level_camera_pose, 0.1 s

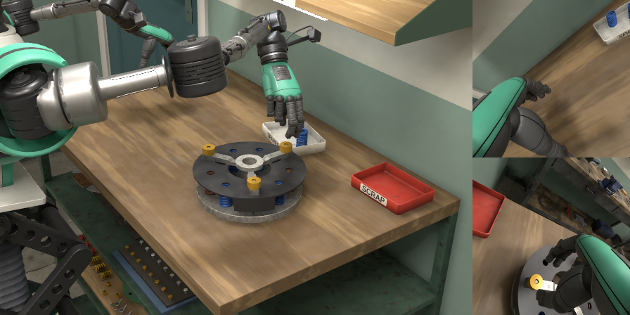R 111 658 1326, -1 100 -2, 28 -1 -96, 45, tips 15 17 124, 23 77 125, 6 78 125, -10 40 66, -21 39 59. L -191 648 1624, 1 100 0, -84 0 -55, 96, tips 15 12 123, 21 -106 124, 4 -106 125, -13 -107 122, -28 -104 102. Base. Camera 796, 0 48 87, 100 0 0
R528665582499600498528499404045t500500500i500500500m500500500r500500500l500500500 L452662656501600500416500445096t500500500i500500500m500500500r500500500l500500500 B500500500

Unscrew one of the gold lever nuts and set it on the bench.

R528667582500600498501498400048t500498500i500501500m500501500
